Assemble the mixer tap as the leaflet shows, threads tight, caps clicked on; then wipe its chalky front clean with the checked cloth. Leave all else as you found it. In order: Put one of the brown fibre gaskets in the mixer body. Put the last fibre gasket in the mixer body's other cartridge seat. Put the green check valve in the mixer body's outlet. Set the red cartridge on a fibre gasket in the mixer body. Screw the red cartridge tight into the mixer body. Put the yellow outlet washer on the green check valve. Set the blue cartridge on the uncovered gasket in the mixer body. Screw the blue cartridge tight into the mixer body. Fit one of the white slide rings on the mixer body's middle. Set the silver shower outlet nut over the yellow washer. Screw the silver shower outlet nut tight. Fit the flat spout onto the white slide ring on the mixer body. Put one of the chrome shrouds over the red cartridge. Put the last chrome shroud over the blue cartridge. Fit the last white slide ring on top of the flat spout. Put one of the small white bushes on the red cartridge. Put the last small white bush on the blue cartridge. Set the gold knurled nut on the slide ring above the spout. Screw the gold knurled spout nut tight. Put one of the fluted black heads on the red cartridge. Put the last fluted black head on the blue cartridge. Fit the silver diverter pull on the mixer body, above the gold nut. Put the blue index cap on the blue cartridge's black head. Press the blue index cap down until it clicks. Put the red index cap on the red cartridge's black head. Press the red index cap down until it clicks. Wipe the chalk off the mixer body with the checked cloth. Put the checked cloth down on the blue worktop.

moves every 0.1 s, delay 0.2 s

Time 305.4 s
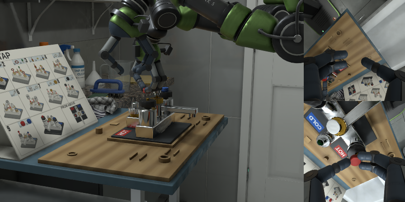C512 R495555547500600501565500424014t500484629i512514630m488515631e585506568 L486535498500600500409500458026t500522629i512479631m488479630e577512477

hold
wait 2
R502499501
R502499502
hold
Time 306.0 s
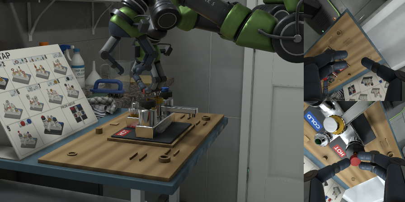C512 R495555546500600500565500424014t500484629i512514630m488515631e585506568 L486535498500600500409500458026t500522629i512479631m488479630e577512477

hold
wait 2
R502503500498501501500
R503507500496501501500
R503509500
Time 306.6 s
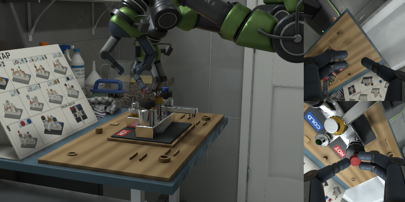C512 R495555546500600500565500424014t500484629i512514630m488515631e585506568 L486535498500600500409500458026t500522629i512479631m488479630e577512477

R503509501497500501500
R502509501
R502508501
R501506500
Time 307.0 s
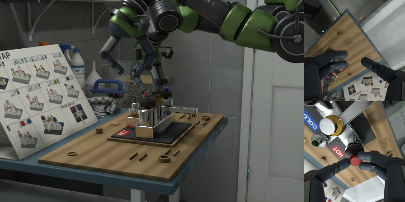C512 R496557546500600497565498424014t500484629i512514630m488515631e587507569 L486535498500600500409500458026t500522629i512479631m488479630e577512477

hold
Ri500497498m500495497
hold
hold
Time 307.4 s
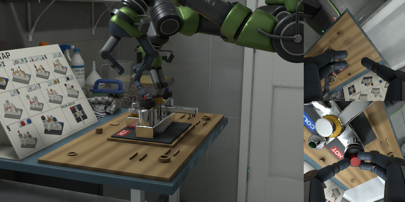C512 R496560546499600496565497424014t500484629i512514630m488515631e587507569 L486535498500600500409500458026t500522629i512479631m488479630e577512477

hold
Rt500503499m500496498
R501500501500501500500t500501500i500499500m500499500
Rt500499500i500501500m500501500
Rt500498500i500502500m500502500
